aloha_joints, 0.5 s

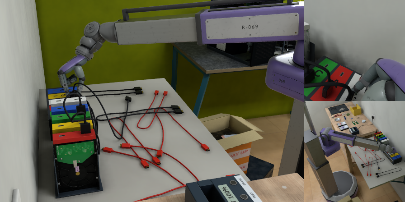R joints 56 80 262 43 -70 -48, 583 -545 103, 9 37 -92, 98 -22 1, 2, tips 18 31 122, 17 63 122, 7 33 70, -8 29 64, -17 31 56. Torso joints 705. Base. Camera 992 511 604, -52 -74 -43, -82 57 2
[0.985, 1.403, 0.262, 0.754, -1.215, -0.839, 0.02, 0.018, 0.031, 0.122, 0.017, 0.063, 0.122, 0.007, 0.033, 0.070, -0.008, 0.029, 0.064, -0.017, 0.031, 0.056, 0.705, 0.000, 0.000, 0.000]

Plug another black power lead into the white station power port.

[0.980, 1.392, 0.252, 0.731, -1.154, -0.780, 0.00, 0.021, 0.071, 0.099, 0.023, 0.023, 0.102, 0.007, 0.033, 0.070, -0.008, 0.029, 0.064, -0.017, 0.031, 0.057, 0.704, 0.000, 0.000, 0.000]
